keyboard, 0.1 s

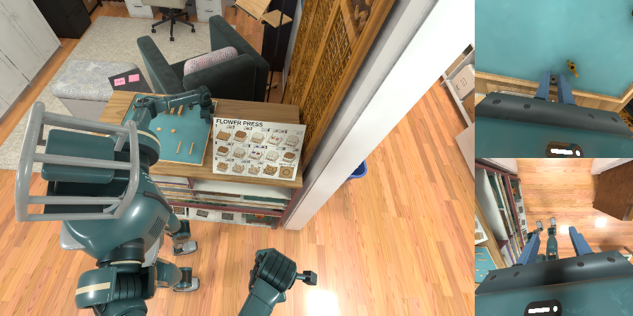R 83 709 55, 0 100 1, 13 1 -99, 58. L -158 1073 914, 0 100 0, 13 0 99, 16. Base. Camera 1952, 1 85 52, 100 -1 0

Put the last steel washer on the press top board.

L> r6 x6
